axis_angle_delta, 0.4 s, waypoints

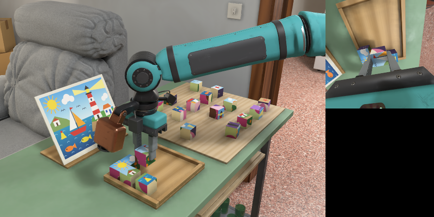R 625 433 94, 0 0 -100, -100 -1 0, 39. Camera 114 1014 577, 56 -72 -42, -79 -62 1

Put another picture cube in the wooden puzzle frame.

position: 0.1 0.0 -2.6; gripper: 3.3
